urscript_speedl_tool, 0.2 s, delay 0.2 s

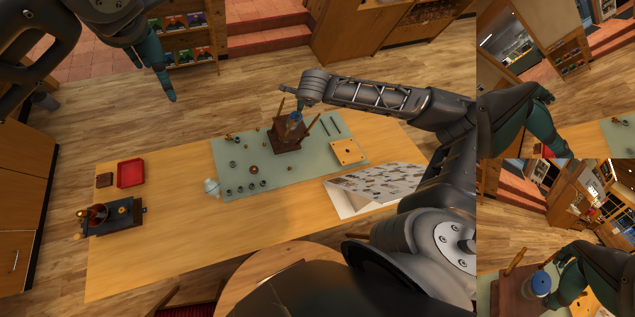R 260 522 439, 7 100 -5, 54 0 84, 67, tips 15 6 124, 24 87 125, 7 88 125, -10 41 60. L -158 233 280, 0 100 0, 52 0 -86, 96, tips 15 12 123, 21 -106 124, 4 -106 125, -13 -107 122. Head -31 67. Camera 797, 0 92 39, 100 0 0

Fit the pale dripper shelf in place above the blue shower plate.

speedl(in_tool([-0.185, 0.015, 0.054, 0.06, -0.01, 0.33]), a=5) # right
rq_move(79) # right
set_thumb([0.000, 0.005, 0.000]) # right
set_index([-0.005, 0.000, 0.000]) # right
set_middle([0.000, 0.000, 0.000]) # right
set_ring([0.000, 0.000, 0.000]) # right
speedl(in_tool([0.000, 0.000, 0.000, 0.00, 0.00, 0.00]), a=5) # left
rq_move(0) # left
set_thumb([0.000, 0.000, 0.000]) # left
set_index([0.000, 0.000, 0.000]) # left
set_middle([0.000, 0.000, 0.000]) # left
set_ring([0.000, 0.000, 0.000]) # left
set_head([0.00, 0.00])
